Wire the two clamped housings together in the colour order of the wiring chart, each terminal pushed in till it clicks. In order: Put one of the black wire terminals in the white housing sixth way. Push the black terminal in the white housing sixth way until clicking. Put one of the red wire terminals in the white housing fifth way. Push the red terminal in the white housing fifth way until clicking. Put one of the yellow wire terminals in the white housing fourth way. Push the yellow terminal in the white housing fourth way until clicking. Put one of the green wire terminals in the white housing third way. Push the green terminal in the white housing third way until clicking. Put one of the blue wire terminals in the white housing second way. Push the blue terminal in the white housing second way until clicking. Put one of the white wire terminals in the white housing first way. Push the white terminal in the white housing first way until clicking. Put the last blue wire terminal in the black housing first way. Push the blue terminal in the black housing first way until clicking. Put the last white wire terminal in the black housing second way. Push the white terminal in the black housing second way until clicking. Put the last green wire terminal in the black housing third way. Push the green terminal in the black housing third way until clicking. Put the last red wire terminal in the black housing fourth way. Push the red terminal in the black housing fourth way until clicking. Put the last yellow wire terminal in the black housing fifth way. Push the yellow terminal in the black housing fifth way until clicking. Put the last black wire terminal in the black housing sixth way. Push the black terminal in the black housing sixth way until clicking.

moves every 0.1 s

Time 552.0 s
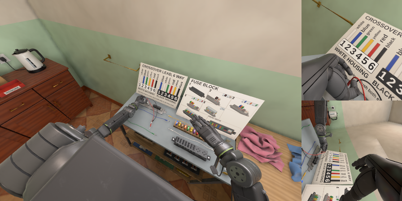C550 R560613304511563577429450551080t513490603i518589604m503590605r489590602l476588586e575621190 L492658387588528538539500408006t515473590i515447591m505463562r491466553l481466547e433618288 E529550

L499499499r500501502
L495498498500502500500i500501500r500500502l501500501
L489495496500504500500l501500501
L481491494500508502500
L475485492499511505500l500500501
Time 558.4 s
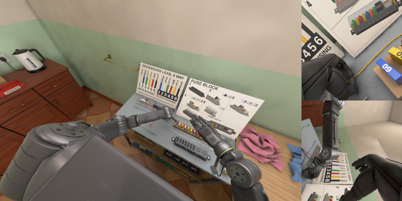C550 R560613304511563577429450551080t513490603i518589604m503590605r489590602l476588586e575621190 L540675355500600500450500413000t515468590i516454591m506463555r492466550l482467545e460613305 E529550

L499493499t500494497i501506497m500500501r500499500
L499489499t501493497i501507497m500500502l500500501
L499486499t501492496i501508496
L499483500
L497481500500500499500t501491495i502509494
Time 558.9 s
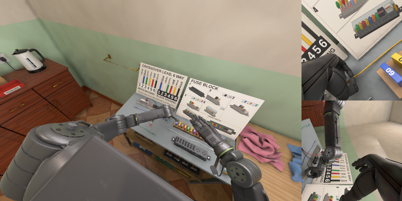C550 R560613304511563577429450551080t513490603i518589604m503590605r489590602l476588586e575621190 L540670355500600500450500413000t515467590i516455592m506463557r492465550l482466546e459613306 E529550

L484483501499498493500e475497504
L467485503497496486500t501489494i502510493
L447486505496494478500
L433484506495493472500t501488494i502512493m500500499l500500499
L424483506494492467500
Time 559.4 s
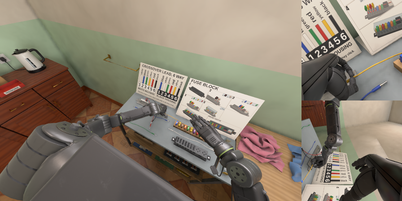C550 R560613304511563577429450551080t513490603i518589604m503590605r489590602l476588586e575621190 L524664356524597497457507410000t514467590i516455592m506463557r492465550l482466546e440611304 E529550

L419482506494491465500t502487493i502513492r500500499
L419482507493490464500t503487492i503513490
L421481508493489464500
L426482511493488464500t503486491i503514490m500500499
L432482514492486465500
